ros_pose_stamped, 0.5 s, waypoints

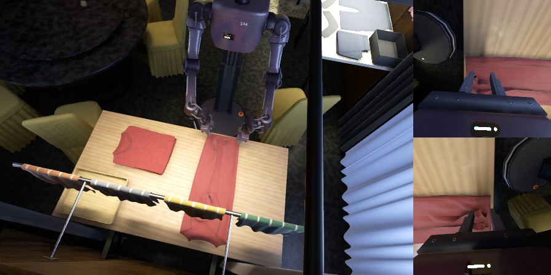R 515 -47 882, 0 24 -97, -100 0 0, 36. L 534 150 888, 7 -20 -98, 100 5 6, 36. Base. Camera 1260 28 2265, -45 -5 -89, -20 98 4
right_pose: {position: {x: 0.5154, y: -0.0466, z: 0.8819}, orientation: {x: -0.700, y: 0.703, z: 0.087, w: 0.086}}
right_gripper: {position: 0.0358}
left_pose: {position: {x: 0.5339, y: 0.1503, z: 0.8882}, orientation: {x: 0.689, y: 0.717, z: -0.050, w: 0.095}}
left_gripper: {position: 0.0360}
base: {forward: 0.0000, left: 0.0000, turn_left: 0.000}

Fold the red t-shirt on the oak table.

right_pose: {position: {x: 0.5153, y: -0.0463, z: 0.8818}, orientation: {x: -0.700, y: 0.703, z: 0.087, w: 0.086}}
left_pose: {position: {x: 0.5160, y: 0.1497, z: 0.8807}, orientation: {x: 0.704, y: 0.701, z: -0.084, w: 0.084}}
